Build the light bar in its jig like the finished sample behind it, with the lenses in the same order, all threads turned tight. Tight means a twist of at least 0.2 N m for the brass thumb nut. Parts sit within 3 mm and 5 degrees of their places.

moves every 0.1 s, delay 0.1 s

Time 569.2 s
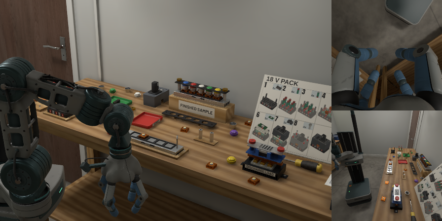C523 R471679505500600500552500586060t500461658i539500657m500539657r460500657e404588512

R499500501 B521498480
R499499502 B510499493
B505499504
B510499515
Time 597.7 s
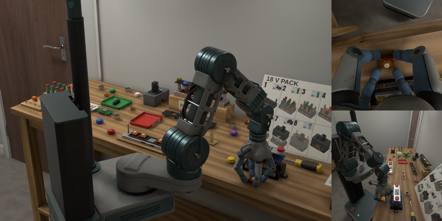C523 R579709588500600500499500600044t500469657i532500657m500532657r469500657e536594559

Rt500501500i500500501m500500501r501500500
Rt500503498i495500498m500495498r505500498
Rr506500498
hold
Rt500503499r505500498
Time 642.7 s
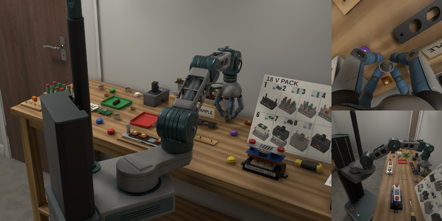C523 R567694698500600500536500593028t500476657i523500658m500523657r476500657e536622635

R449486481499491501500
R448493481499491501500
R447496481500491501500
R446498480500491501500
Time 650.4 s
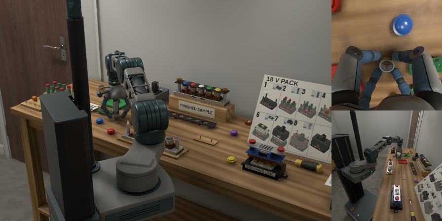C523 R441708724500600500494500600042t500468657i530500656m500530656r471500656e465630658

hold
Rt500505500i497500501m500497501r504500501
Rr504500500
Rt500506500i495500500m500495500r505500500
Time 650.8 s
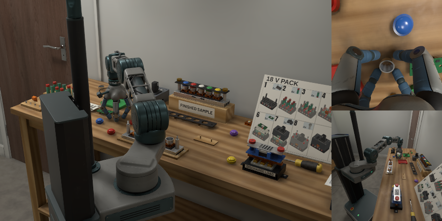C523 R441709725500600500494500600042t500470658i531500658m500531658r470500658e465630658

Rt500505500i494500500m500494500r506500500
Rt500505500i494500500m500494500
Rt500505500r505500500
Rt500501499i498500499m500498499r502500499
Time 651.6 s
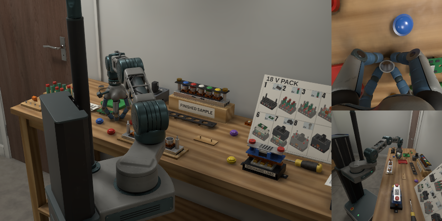C523 R441709725500600500494500600029t500476657i524500658m500525658r476500657e465630658

hold
hold
R500493500m500487494
R500484499
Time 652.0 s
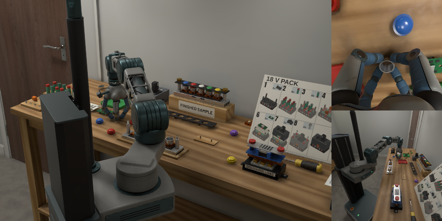C523 R441709725500600500494500600028t500477657i524500657m500524657r476500657e465630658

R502475495e504490495
R505469490500499500500
R513466481500498500500
R519467471500497500500
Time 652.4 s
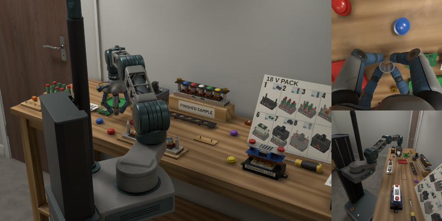C523 R442697722500600500493500600028t500477657i524500657m500524657r476500657e469622653

R525474464500497500500
R528481461499497500500
R530488459499497500500
R530493458499497500500
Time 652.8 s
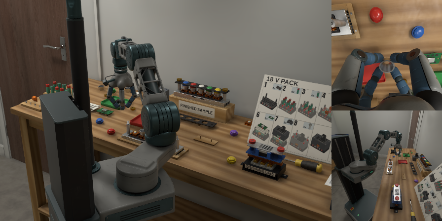C523 R453687707500600501488499599028t500477657i524500657m500524657r476500657e481608638

R529496455499498500500
R526499454499498500500
R520500452499497500500
R514501452499497500500
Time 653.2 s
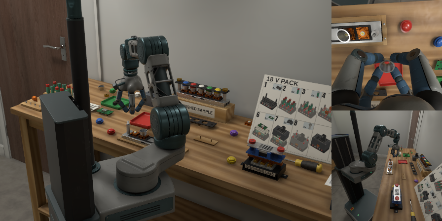C523 R463686690500600501485499599028t500477657i524500657m500524657r476500657e489600625

R507506459499498500500
R502512469499498500500
R500514483
R500512492
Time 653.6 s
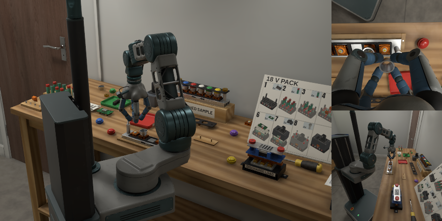C523 R467689673500600501482499598028t500477657i524500657m500524657r476500657e495595612

R500508497
R500505499
hold
hold
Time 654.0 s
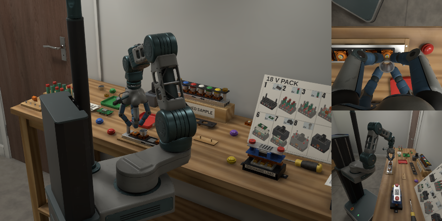C523 R467692671500600500481500598028t500477657i524500657m500524657r476500657e495595612

hold
R500500500
R499501500
R499503500
R500505500
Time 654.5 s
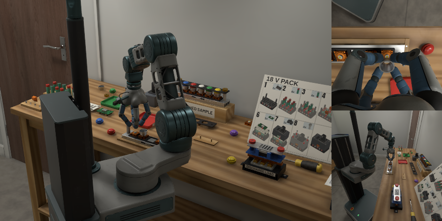C523 R467693671500600500481500598028t500477657i524500657m500524657r476500657e495595612

R500505500
R500505500
R500506500
R500506500
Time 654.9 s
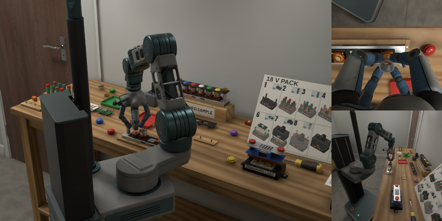C523 R467695671500600500481500598028t500477657i524500657m500524657r476500657e495596613

R500506500
R500505500
R500505500
R501505500
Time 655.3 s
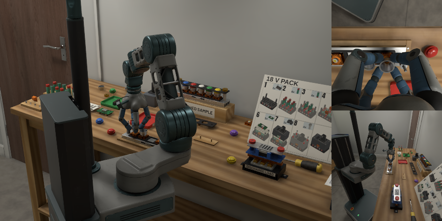C523 R467698671500600500481500598028t500477657i524500657m500524657r476500657e494596614

R501505499
R500503499
R500502500
hold
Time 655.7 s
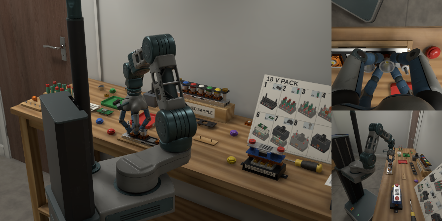C523 R467699671500600500481500598028t500477657i524500657m500524657r476500657e494597615

Rt500505498i493500497m500492496r508500496
Rt500501500i499500500m500499500r501500500
Rt500498500i502500500m500502500r498500500
Rt500496500i504500500m500504500r496500500
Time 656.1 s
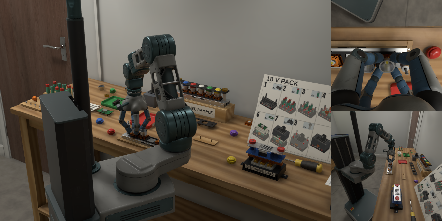C523 R467700671500600500481500598029t500476657i524500657m500525657r476500657e494597615

Rt500496500i504500500m500504500r496500500
hold
Rt500497500r497500500
Ri501500500m500501500
Ri501500500
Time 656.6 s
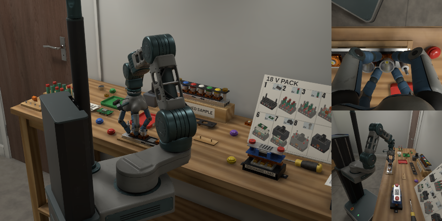C523 R467700671500600500481500598040t500471657i529500657m500529658r471500657e494597615

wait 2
R500493500
R499485500t500494500i506500500m500506500r494500500
R494479502t500490500i510500500m500510500r490500500
R487477507
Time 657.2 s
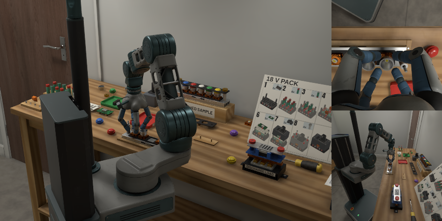C523 R467697671500600500481500598042t500469657i530500658m500530658r469500657e494596614

R473483515
R460491522
R454500525e471517528
R456505524e470518528
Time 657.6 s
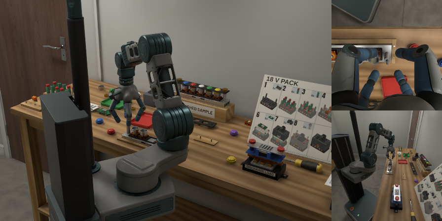C523 R456690676500600500481500598060t500460657i539500658m500539658r460500657e489597618

R464512519500500500500
R472517515
R484518509
R494514503
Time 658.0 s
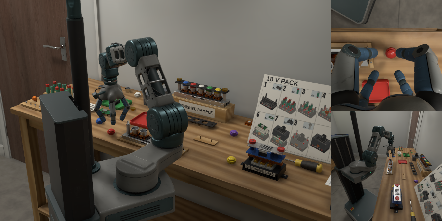C523 R440694685500600499481501598060t500460657i540500658m500540658r460500657e477604629

R499507501
R500503500
hold
hold
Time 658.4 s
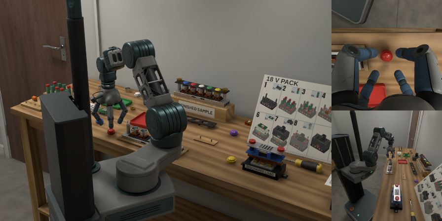C523 R438698686500600500481500598060t500460657i540500658m500540658r460500657e475606631

hold
hold
R500504500
R501509500t500505500i495500500m500495500r505500500
R501514500
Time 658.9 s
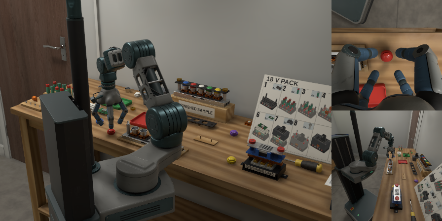C523 R438699686500600500481500598060t500460657i540500658m500540658r460500657e475606631

R500517500i495500500m500495500r505500500
R500518500i496500499m500496499r504500499
R500515500t500505498i492500497m500491497r508500497
R500511500t500502500i497500499m500497499r503500499
